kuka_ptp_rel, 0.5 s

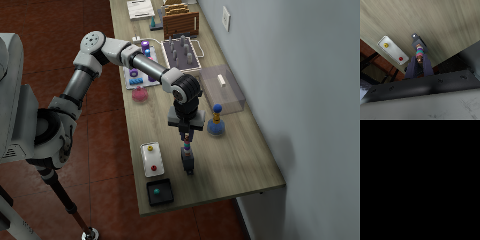R joints -63 108 80 116 70 91 -119, 662 16 161, 1 1 -100, 91 -42 0, 15. Torso joints 566. Camera 521 -637 1020, 12 64 -76, 98 -21 -3

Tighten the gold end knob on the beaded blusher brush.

PTP_REL {A1 1.57, A2 -6.11, A3 -3.51, A4 -0.08, A5 3.77, A6 6.19, A7 57.46}
GRIP(10.2)
